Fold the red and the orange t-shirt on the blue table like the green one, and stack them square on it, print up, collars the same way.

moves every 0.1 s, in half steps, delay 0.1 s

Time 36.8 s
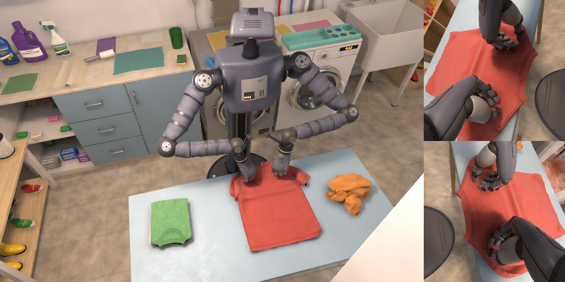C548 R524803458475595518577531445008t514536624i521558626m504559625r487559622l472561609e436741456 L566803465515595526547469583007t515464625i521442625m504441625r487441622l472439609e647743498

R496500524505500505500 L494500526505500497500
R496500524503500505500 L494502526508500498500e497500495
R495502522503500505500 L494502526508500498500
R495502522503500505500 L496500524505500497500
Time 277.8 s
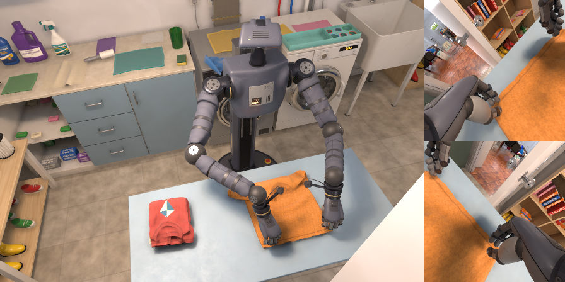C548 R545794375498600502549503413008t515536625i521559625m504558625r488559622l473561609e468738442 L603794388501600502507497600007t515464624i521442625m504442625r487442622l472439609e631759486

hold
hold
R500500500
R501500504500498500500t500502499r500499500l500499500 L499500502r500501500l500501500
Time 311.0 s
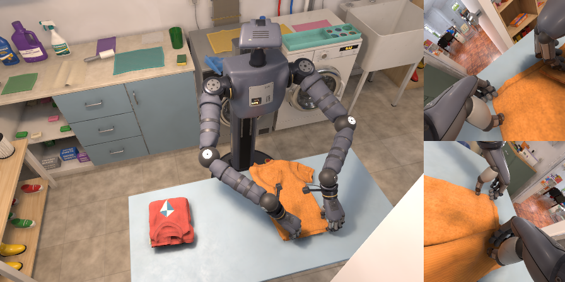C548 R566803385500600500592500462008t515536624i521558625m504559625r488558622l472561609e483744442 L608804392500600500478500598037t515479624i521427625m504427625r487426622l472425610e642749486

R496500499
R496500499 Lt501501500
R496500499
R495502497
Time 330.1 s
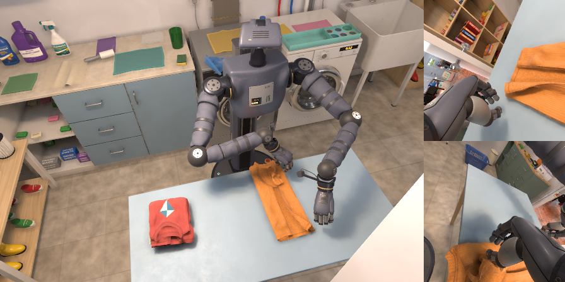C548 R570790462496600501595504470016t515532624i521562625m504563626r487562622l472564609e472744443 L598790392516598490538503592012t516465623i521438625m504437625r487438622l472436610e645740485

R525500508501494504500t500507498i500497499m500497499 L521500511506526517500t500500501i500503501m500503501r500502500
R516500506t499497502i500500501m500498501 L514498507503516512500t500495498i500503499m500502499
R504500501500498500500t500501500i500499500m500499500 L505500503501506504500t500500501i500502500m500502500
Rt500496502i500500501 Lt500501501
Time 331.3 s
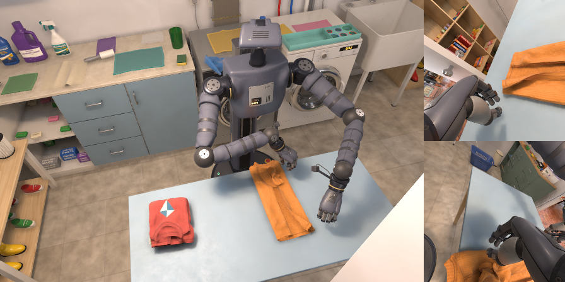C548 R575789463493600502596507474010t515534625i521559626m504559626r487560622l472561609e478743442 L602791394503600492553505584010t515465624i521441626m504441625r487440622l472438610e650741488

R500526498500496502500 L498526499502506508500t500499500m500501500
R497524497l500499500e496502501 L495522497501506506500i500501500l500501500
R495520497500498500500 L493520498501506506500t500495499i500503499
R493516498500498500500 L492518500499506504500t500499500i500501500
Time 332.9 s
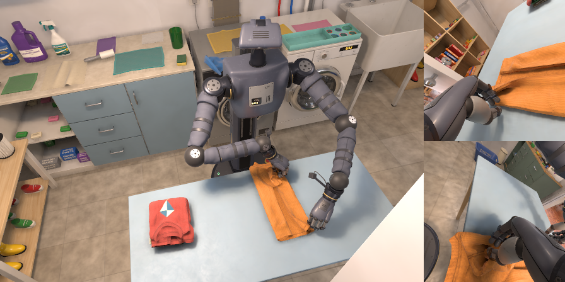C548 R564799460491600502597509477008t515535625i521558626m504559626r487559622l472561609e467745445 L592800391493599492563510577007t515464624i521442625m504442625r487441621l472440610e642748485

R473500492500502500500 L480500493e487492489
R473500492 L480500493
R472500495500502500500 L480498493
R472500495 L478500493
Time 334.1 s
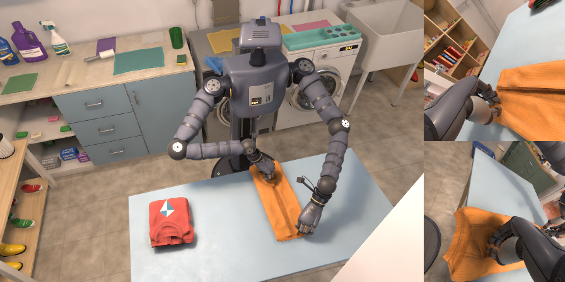C548 R547799456492600502596509473008t515535625i521558626m504559626r487559622l472561609e448740452 L578801386493599492562510578007t515464624i521442625m504442625r487441622l472440610e632747479

R474500494 L482500494500496500500
R478500493500502500500 L482500494
R484500496500502500500 L488498495
hold
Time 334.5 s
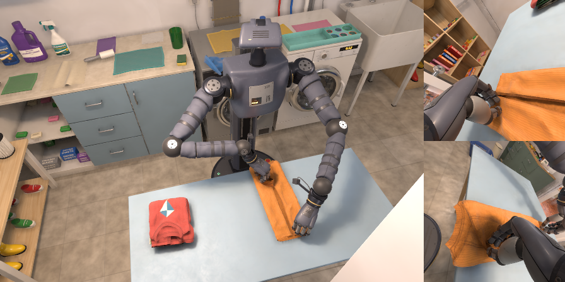C548 R542799454492600502595509471008t515535625i521558626m504559626r487559622l472561609e443739455 L574801385494599492560510579007t515464624i521442625m504442625r487441621l472440610e628747477

hold
hold
hold
hold
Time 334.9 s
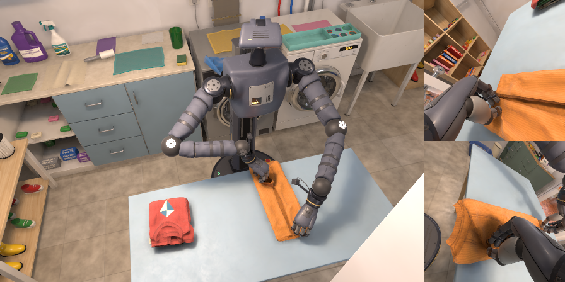C548 R541799454492600503595509470008t515535625i521558626m504559626r487559622l472561609e442739455 L574801384494599492560510579007t515464624i521442625m504442625r487441621l472440610e628746477

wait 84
R494498500 L500504500500498500500
R489498497500502500500 L500506500501496498500
R486498493 L500506502503496497500
R486498493500502498500e485490508 L500504500503496497500
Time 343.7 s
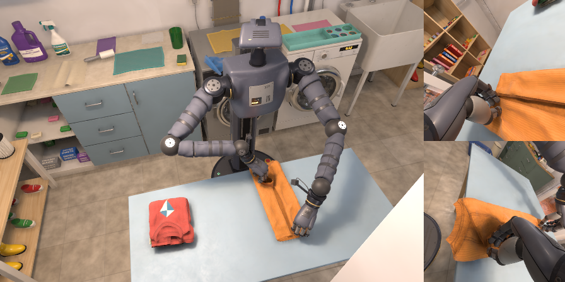C548 R539799453492600503595509470008t515535625i521558626m504559626r487559622l472561609e440738456 L574801385495600493559509580007t515464624i521442625m504442625r487441621l472440610e627746477

R488496493500504498500e485486506 L500504500
R488494493500506498500 L500502502502498500500
R489488490500506498500 L503502503502498500500
R489484490501506498500t500498500i500501500m500501500r500502500l500502500 L505502503
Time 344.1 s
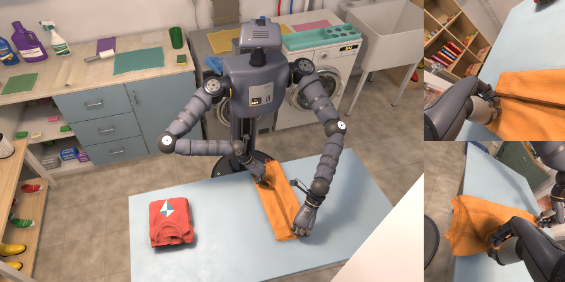C548 R537798452493600503594507467008t515535625i521558626m504559626r487559622l472561609e438736458 L574802385496600494558507581007t515464624i521442625m504442625r487441622l472440610e627746477

R490476486501508496500 L507500502502498500500
R491472482501510496500t500497500i500503500m500503500r500503500l500503500 L509500504
R495474479501510496500 L509500504
R498478478503510495500t500497500i500503500m500503500r500503500l501503500 L512502505
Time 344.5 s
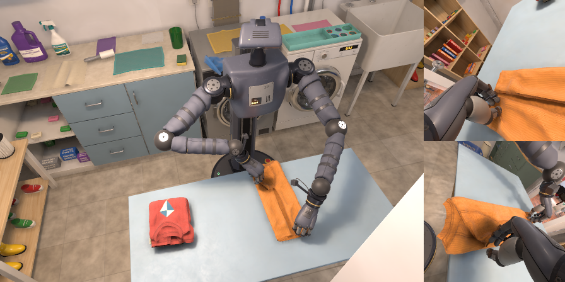C548 R535793448496600504592505461012t515533625i521560626m504561626r487561622l472563609e435733460 L576802385496600495557506582007t515464624i521442625m504442625r487441621l472440610e628746477

R501484473503512495500t500498500r500502500 L512500505500498498500
R504490468501512496500t500497500i500503500m500503500r500503500l500503500 L514500505
R507494461501512496500 L513500503502498500500
R508494457501512496500t500497500i500503500m500503500r500503500l500503500 L511500503
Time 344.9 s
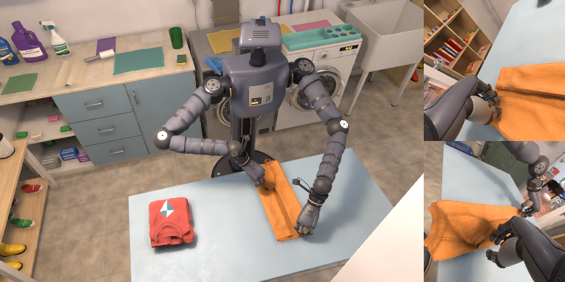C548 R536789441501600505588502452019t515530625i521564626m504564626r487565622l472567609e434732460 L579802387497600496556505583007t515464624i521442625m504442625r487441622l472440610e631746478

R510496450501512496500 L509500502500498500500
R510496444501512496500t500497500i500503500m500503500r500503500l500503500 L509498502t500501500i500499500l500499500
R512494441499514496500 L507494502500496500500
R511494439499514496500t500497500i500503500m500503500r500502500l500503500 L506488500500494502500t500502500i500497500m500498500r500498500l500498500
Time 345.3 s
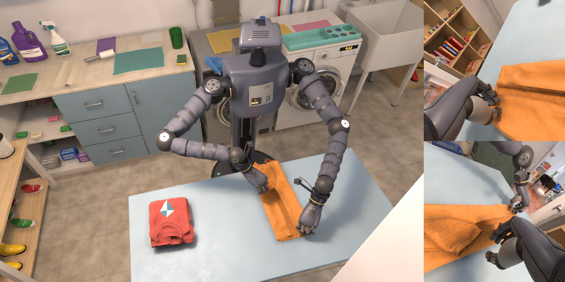C548 R538789431504600506584500445025t515527625i521567626m504567626r487568622l472569609e436732458 L580802387497600496555505584008t515465624i521442625m504442625r487441622l472439610e632746479

R511496437500512498500r500502500 L504482501500492502500i500498500
R513498437499512496500t500497500i500503500m500502500r500503500l500502500e522496482 L502478501502490501500t500503500i500497500m500496500r500496500l500497500e512484499
R513498439501512496500m500502500l500502500 L504478501503490503500
R510498444501512498500 L504480501503490503500
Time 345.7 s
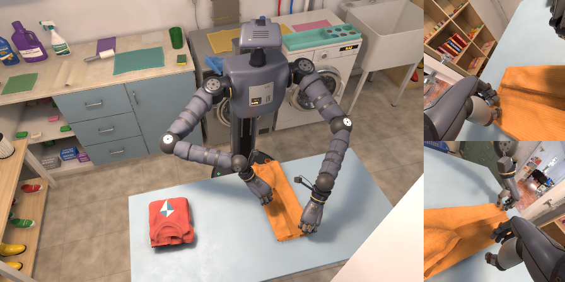C548 R541788417507600506578498438030t515524625i521570626m504570626r487570622l472572609e441733454 L581798387496600496549505587013t515467624i521439625m504439625r487438621l472436610e634745479

R506498466 L502488501
hold
R500498500498500499500
hold
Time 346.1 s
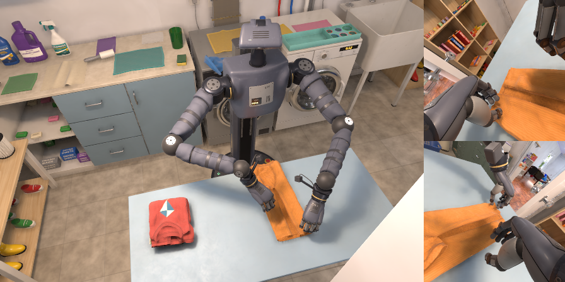C548 R542788411508599506575498434032t515523625i521571626m504571626r487571622l472573609e444733452 L582796387495600497546505589015t515468624i521438625m504437625r487437622l472435610e635743479

hold
R505500480500504500500t500498500i500502500m500502500r500502500l500502500 L502496500500496502500t500502500i500498500m500498500r500498500l500498500
R510500458501508498500t500497500i500503500m500503500r500503500l500503500 L504492501501492504500t500504500i500496500m500496500r500496500l500496500
R512500451501510498500 L506490500501490504500i500496500
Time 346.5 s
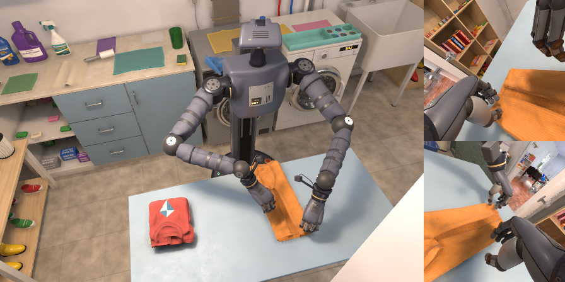C548 R543787408509599505574497433034t515522624i521572626m504572626r487572622l472574609e445733452 L582796387494600497544505590017t515469624i521437625m504436625r487436622l472434610e635743479

R511502454500510498500t500497500i500502500m500502500r500502500l500503500 L506492500501490504500t500504500i500496500m500497500r500497500l500496500
R514502457500508498500i500502500 L506492500503490503500t500504500i500497500m500497500r500497500
R516504459500508500500t501497500i500502500m500502500r500502500l500502500 L506492500503490503500t500504500i500496500m500496500r500496500l500496500
R518504458500508500500 L506492499501490504500t501504500i500496500l500496500
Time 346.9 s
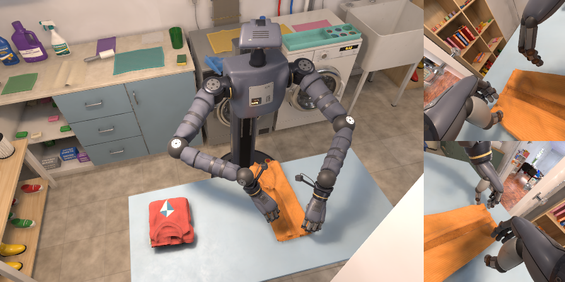C548 R546788397511599505569496428041t515519624i521575626m504575626r487575622l472578610e452734448 L583794387491600498536505593028t514475624i521432625m504431625r487431622l472429610e637743480

R519506460501508498500t500497500i500502500m500503500r500503500l500502500 L506494499501490504500t501504500i500496500m500496500r500496500l500496500
R519506462501506498500t500498500 L506496500501488504500t500504500i500496500m500496500r500496500l500496500
R520508464500506498500t500498500i500502500m500502500r500502500l500502500e533500485 L506496500501488504500t500504500i500496500m500496500r500496500l500496500
R522508465500506498500 L506496500503490503500t500505500i500496500m500496500r500496500l500496499
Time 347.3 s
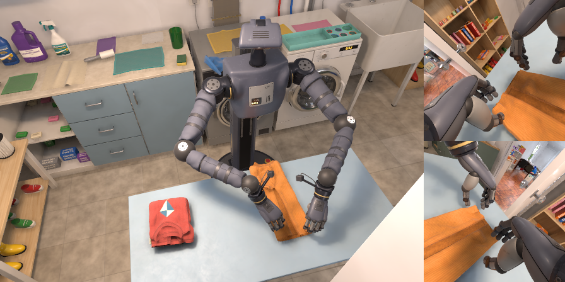C548 R550789390512599506566497425045t515516624i521577626m504577626r487578622l472579610e457735445 L584793387489599498529505596037t515479624i521427625m504427625r487426622l472425610e638743480

R523510467500506498500t500498500i500502500m500502500r500502500l500502500 L506496500503490503500i500497500m500497500r500497500l500496499
R523510467500506500500 L508498500501490504500t500505500i500496500m500496500r500495500l500495500
R521510470500506500500 L506500500501490504500
R514506482 L504500499r500498500
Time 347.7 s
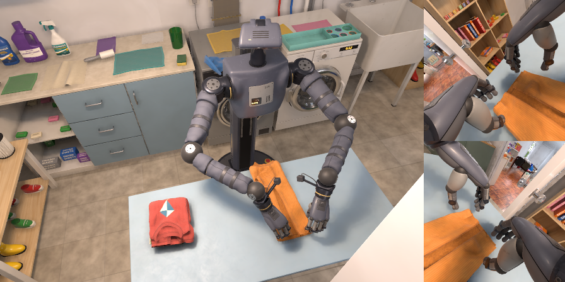C548 R555792382513599506562496421049t515515624i521579626m504579626r487580622l472581610e467736442 L586792387486599498521505598048t515485624i521422625m504422625r487421622l472418609e639743481

R505502495 Li500499500m500499500
hold
hold
R500500500 L500498500500498500500
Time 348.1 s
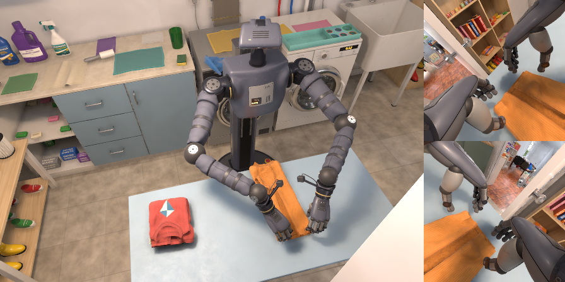C548 R556792381513599506561496421049t515515624i521579626m504579626r487580622l472581610e468737442 L586792387485599498520504598050t515486624i521421625m504421625r487420622l472418609e639743481

hold
R500506500 L500506502500500500500
R500516502 L499516502
R503522503 L499524502
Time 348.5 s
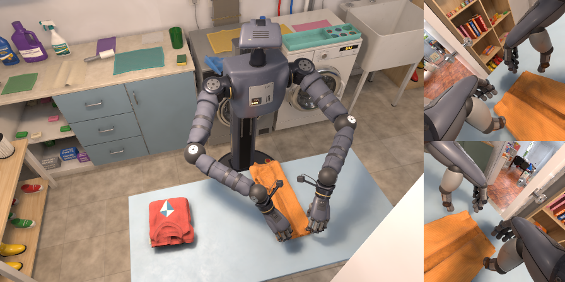C548 R556794381514599506561496421049t515515624i521579626m504579626r487580622l472581610e468737442 L586793387485599498519504598050t515486624i521421625m504421625r487420622l472418609e638744481

R503524503 L497524503
R502522501 L496522501
R502520501 L496520501
R500518502 L499518502
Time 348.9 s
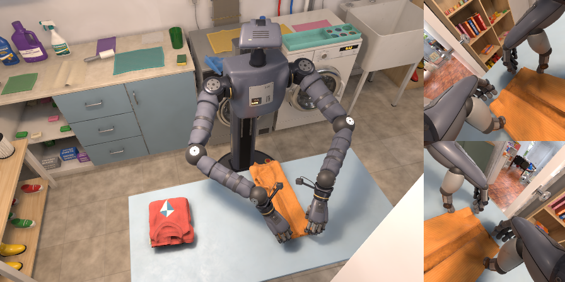C548 R557798381513599506561496421049t515515624i521579626m504579626r487580622l472581610e469739442 L585798387485599498519504598050t515486624i521421625m504421625r487420622l472418609e638745481

R500518502 L499516502
R500514500 L500514500
R500512500 L500514500
R500512500 L500512500
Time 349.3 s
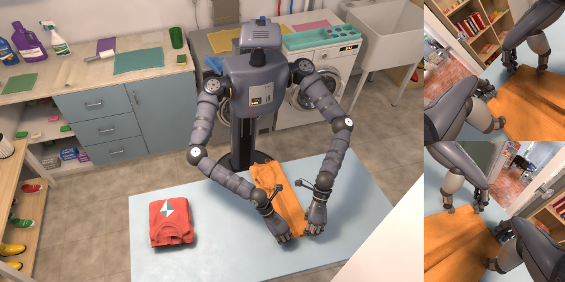C548 R557801381513599506561496421049t515515624i521579626m504579626r487580622l472581610e470741443 L585801388485599498519504598050t515486624i521421625m504421625r487420622l472418609e637747482

R500512502 L498510500
R500510502 L500510500e500496498
R500508500 L500510502
R500508500
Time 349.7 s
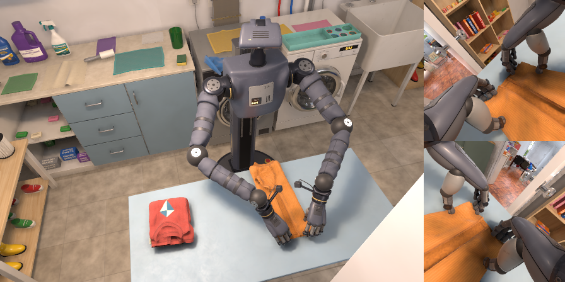C548 R557803382514599505561496421049t515514624i521579626m504579626r487580622l472581610e470742443 L585803388485599498520505598049t515485624i521421625m504421625r487420622l472418609e636748482

L500506500
Lt500501501
hold
Rm500500499
R500508502t501504500i500498500m500498500r500493500l500493500 Lt500498500i500501500m500501500r500506500l501507500
Rt501508499i500495499m500497499 L500506502t501493499i500504500m500502500
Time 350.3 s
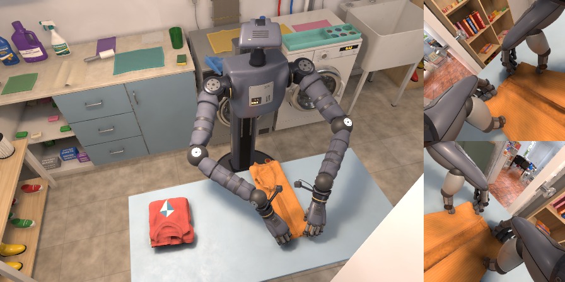C548 R557803382513599506561496421049t515514624i521579626m504579625r487580622l472581610e471742443 L585803388485599498520504598049t515485625i521421625m504421625r487420622l472418609e636747482

R499508504t501515498i500492499m500496499 L501506504t501485497i500508499m500504499
R499508504t502522496i500489498m500493499r500497500l500498500 L501506504t502476495i499512498m500507498r500503500l500502500
R499506504t502524494i499488498m500492499r500497500l500498500 L499504502t502475493i499513497m500509498r500503500l500503500
R499504504t501516496i499490498m500492499r500495500l500495500 L499502502t501484496i500510499m500508499r500505500l500505500
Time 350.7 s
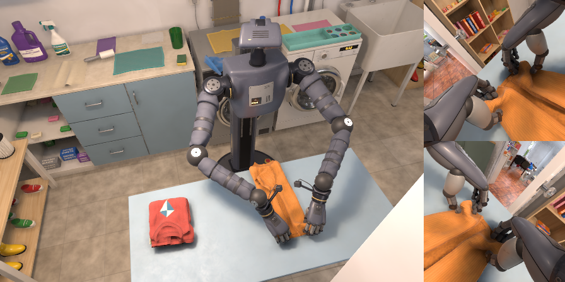C548 R557804382513599506561496421024t516532622i521568624m504573624r487572622l472574610e470742443 L585804389486599499519504598023t516466621i521431624m504426624r487427622l473425609e637748482

Rt500507498m500494499r500494500l500494500 L499502504t500493499i500506500m500506500r500506500l500506500
R497502505t499498502i500497500m500496500r500494500l500494500 L500500506t499502502m500504501r500506500l500506500
R497502505t499497502r500495500l500495500 L499500504m500504501r500506500l500506500
R499502504t499496502i500499501m500498501r500496500l500496500 L499502504t499505502i500501500r500505500l500505500
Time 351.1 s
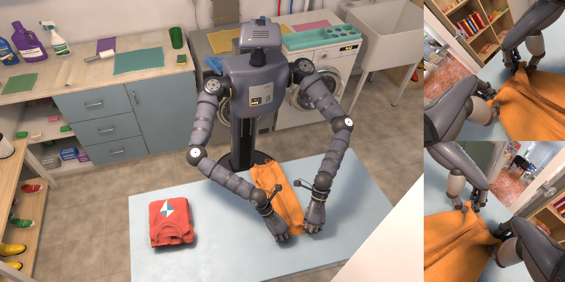C548 R557804383514599505561496421009t517540620i520562623m504567624r487565622l472568610e469743444 L585804389485599498519505598008t516459620i521438624m504434624r487434622l473432609e637748483

R499502504t500499501i500499501m500497501r500497500l500497500 L499502504r500504500l500504500
R497502505r500497500l500497500 L499502504t500504502i500500501r500503500
R497504505t500505499i500495499m500496499r500497500l500497500 L499502504t500498500i500502500m500502500l500502500
R499504504t500504499m500496499r500497500 L499502504t500495499i500504500m500503500r500502500
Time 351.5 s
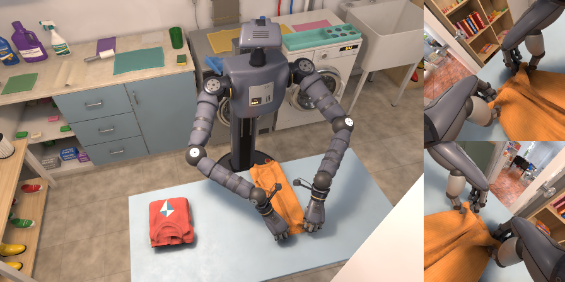C548 R556804384514599505561496421008t516539621i520560624m504564625r487561622l472563610e468743444 L584804390485599498519505598010t516463622i520439624m504436625r487439622l473437609e638748483

R499504504t500510497i500493498m500495499l501498500 L499502504t501488496i500507498m500505499r500502500
R497504505 Lt501488496i500507498m500505499r500503500l500502500
R497504505t502517493i500489496m500494498r500498500l500498500 L501502504t502484493i500510497m500507498
R499504504m500493498 L499502504r500502500l500502500
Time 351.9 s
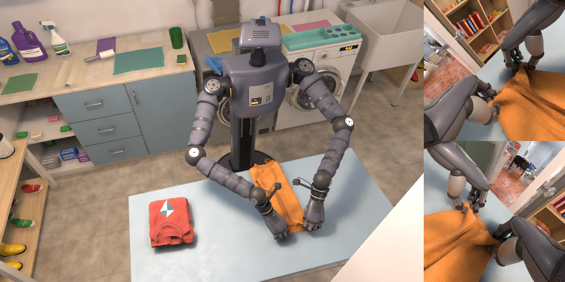C548 R556804385514599505561496421004t516541621i521560624m504562624r487559622l473561610e468743444 L584804391485599498519505598003t516458621i521441624m504439624r487441622l472439609e638748483

R499504504t502519491i500487495r501497499l500498500e498494499 L499502504t502482492i499513496m500507498r500502500l500502500
R499504504t502519491i499486495m501493498 L499502504t502481491i499513495r500502499l500502500
R499502504t502520491i499485495l500498500 L499502504t502480491i499514495m501507498r500503499l500502500
R497504505r500498500 L499502504t502479490m501508497l500502500
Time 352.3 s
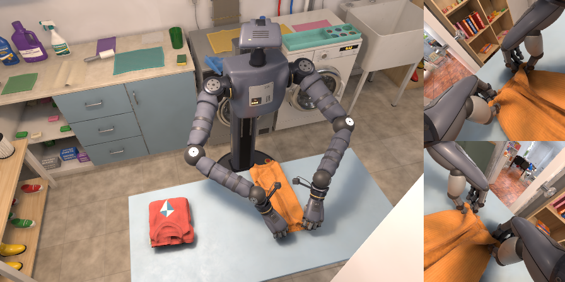C548 R556804386514599505561496421002t517542621i521560624m504559624r488557621l472559610e467742444 L584804392485599498519505598002t516457621i521441625m504440625r487443622l472441609e639749484

R499504504t502521490m500493497 Li499515494
Ri499484494m500492497r500497500l500499500 Lr500502500
Ri499483494 Ll500501500
Rl500499500 Li500516494m500508497
Rt502522490
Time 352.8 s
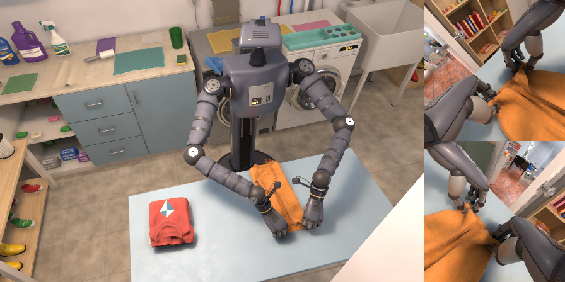C548 R556804386514599505561496421002t517542622i521559625m504559624r488555622l472557610e467742444 L584804392485599498519505598002t516457621i520441625m504440625r487445622l472444609e639749484

Rl500499500
Rm500492497r500498500 Lt502479490m501509497
Rt502523489i499482493l500499500
Lt502478490i499516494
R498504500r500498499l500499500 Li499517494r501502500l500501500
Lt502478489
R499500502500500500500m501491497 L500498500t502477489m500510496l500501500
R500492502 L500490502500502500500i500518493l500501500
R500484502 L499482504r500502500
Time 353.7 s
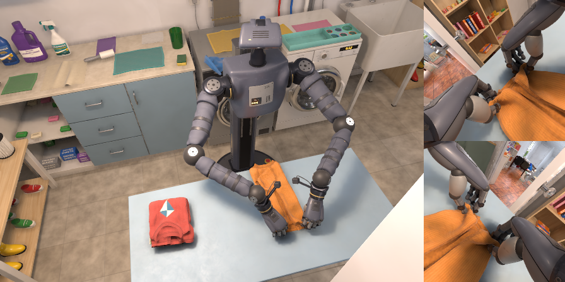C548 R556803387514599505562496421002t517542622i522559626m504558625r487554622l472555610e467742444 L584803393485599498520505598001t516457622i521441626m504441625r488446622l472445609e640749484

R499478504498500499500t501524488r500498500l500499500 L499478504498502500500i499518493l500501500
R500476506i498481493 L500476506496502501500
R500476506498500499500 L498476507t502476488
R500474508497500497500 L496476509498500500500
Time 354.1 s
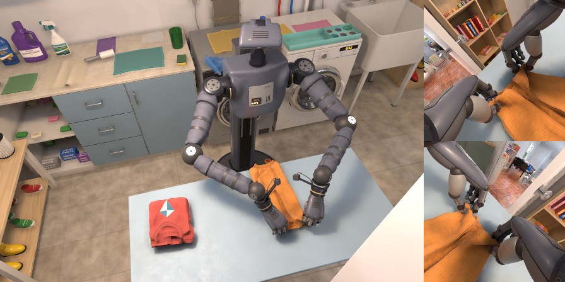C548 R556798388514599504561494421001t517542622i520559626m505557625r487552622l472554610e464740444 L583798394485599497521506598001t517457622i522441626m504441625r488447622l472446609e642747485

R497474511t502525488m500492496 L499476511496500501500
R495474514497500497500 L498474515494500501500
R494472518495500497500 L495472520494500501500
R493472522495500497500 L494472524496500501500
